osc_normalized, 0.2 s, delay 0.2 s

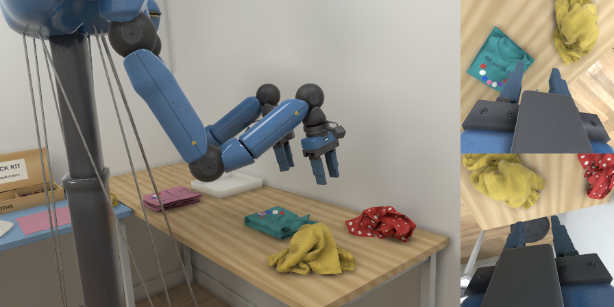R 558 -199 1049, 19 0 -98, 85 51 16, 45. L 488 -29 1049, 18 -16 -97, -52 -85 4, 44. Base. Camera 163 -1291 1368, 12 97 -20, 99 -13 -7

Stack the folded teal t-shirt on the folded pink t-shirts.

[-0.067, 0.064, -0.023, 0.046, 0.024, -0.162, 0.05, 0.039, 0.088, -0.026, 0.033, 0.007, -0.200, 0.05, 0.000, 0.000, 0.000]
